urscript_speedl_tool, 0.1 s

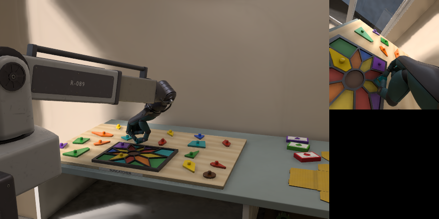R -102 451 1301, 0 100 0, -81 0 58, 0, tips 18 36 104, 19 58 104, 7 34 77, -8 30 70, -18 31 63. Base. Camera 489, 0 24 97, 100 0 0

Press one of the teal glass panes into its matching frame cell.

speedl(in_tool([0.003, 0.002, 0.016, 0.02, 0.03, 0.04]), a=5)
rq_move(254)
set_thumb([0.000, 0.000, 0.000])
set_index([0.000, 0.000, 0.000])
set_middle([0.000, 0.000, 0.000])
set_ring([0.000, 0.000, 0.000])
set_little([0.000, 0.000, 0.000])
set_base([0.000, 0.000, 0.00])
